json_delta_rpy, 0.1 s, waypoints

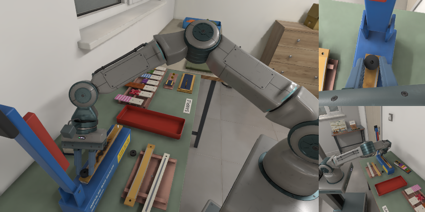R 525 374 120, -28 35 -89, 78 62 0, 25. Base. Camera 179 515 609, 47 -65 -59, -78 -62 7

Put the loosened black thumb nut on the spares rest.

{"arm": {"position": {"x": -20.1, "y": -32.9, "z": 18.0}, "rotation": {"roll": 0.0, "pitch": -0.1, "yaw": -20.4}, "grip": 0.00}}
